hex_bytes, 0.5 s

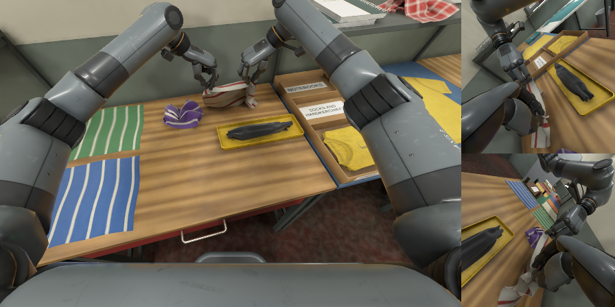R 74 370 592, -6 98 20, -97 -1 -23, 0, tips 17 41 122, 24 58 124, 6 57 123, -14 43 57. L -83 368 552, 0 100 1, -96 0 -29, 0, tips 17 -45 121, 24 -58 124, 6 -51 121, -14 -43 57. Base. Head 0 55. Camera 1305, 0 82 57, 100 0 0

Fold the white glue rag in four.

7A38185FC7FA7CF7A8FF68008008008008008008008008008008008008118245F07FD646858FFF800800800800800800800800800800800800800800800800800
